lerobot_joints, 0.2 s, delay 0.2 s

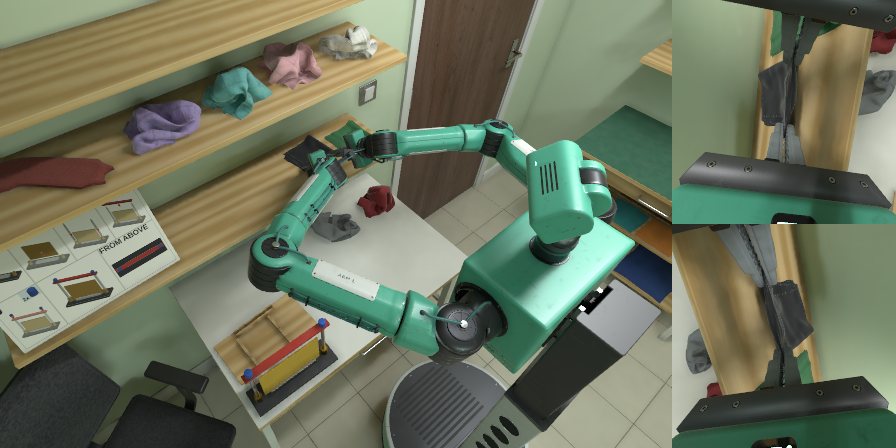R joints 81 22 -78 92 -145 68 161, 769 -12 439, 79 18 -59, 60 -4 80, 3. L joints 102 34 -107 97 48 -46 -14, 766 95 443, 77 -25 -58, -59 6 -81, 4. Torso joints 769. Base. Camera -85 673 1405, 50 -39 -77, -63 -78 -1
{"right_j1.pos": 80.6, "right_j2.pos": 22.1, "right_j3.pos": -78.0, "right_j4.pos": 91.7, "right_j5.pos": -144.6, "right_j6.pos": 68.3, "right_j7.pos": 161.2, "right_grip.pos": 3, "left_j1.pos": 102.2, "left_j2.pos": 33.8, "left_j3.pos": -107.1, "left_j4.pos": 97.3, "left_j5.pos": 48.0, "left_j6.pos": -45.8, "left_j7.pos": -13.9, "left_grip.pos": 4, "t1.pos": 769.2, "forward.pos": 0.0, "left.pos": 0.0, "turn_left.pos": 0.0}

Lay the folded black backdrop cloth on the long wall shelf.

{"right_j1.pos": 79.0, "right_j2.pos": 22.6, "right_j3.pos": -78.4, "right_j4.pos": 93.6, "right_j5.pos": -143.1, "right_j6.pos": 70.0, "right_j7.pos": 162.2, "right_grip.pos": 0, "left_j1.pos": 101.7, "left_j2.pos": 34.2, "left_j3.pos": -108.4, "left_j4.pos": 99.2, "left_j5.pos": 49.3, "left_j6.pos": -46.2, "left_j7.pos": -13.0, "left_grip.pos": 5, "t1.pos": 769.7, "forward.pos": 0.0, "left.pos": 0.0, "turn_left.pos": 0.0}
